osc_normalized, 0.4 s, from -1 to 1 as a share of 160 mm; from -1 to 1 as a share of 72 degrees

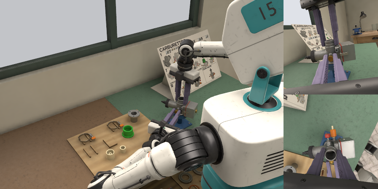R 544 -24 142, 0 0 -100, -91 -42 0, 34. L 513 17 99, 67 -74 1, -74 -67 -3, 15. Base. Camera -437 557 914, 78 -30 -55, -36 -93 1

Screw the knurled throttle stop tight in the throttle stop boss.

[0.000, 0.000, 0.000, 0.000, 0.000, 0.000, 1.00, -0.002, -0.005, 0.000, 0.429, -0.475, 0.005, 0.99, 0.000, 0.000, 0.000]
